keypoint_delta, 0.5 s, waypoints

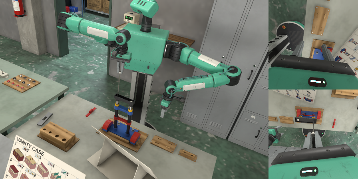R -20 622 1130, 0 100 0, -98 0 22, 12. L 293 901 1112, -1 100 1, -46 0 -89, 60. Base. Camera 1141, 6 55 83, 99 -10 0

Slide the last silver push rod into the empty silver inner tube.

R496609500491501502513501497 L499500500501500500501500500 B500500500
